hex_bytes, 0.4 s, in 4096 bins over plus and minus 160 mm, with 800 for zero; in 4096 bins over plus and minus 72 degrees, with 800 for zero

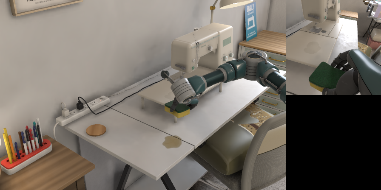R 133 700 1248, -32 86 40, 69 -7 72, 52, tips 16 12 124, 21 80 125, 4 79 125, -13 75 122, -28 75 109. Camera 833, -1 46 89, 100 2 0

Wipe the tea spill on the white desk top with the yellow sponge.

50769CA3A82A8087AC9CB800800800800800800800800800800800800800800800
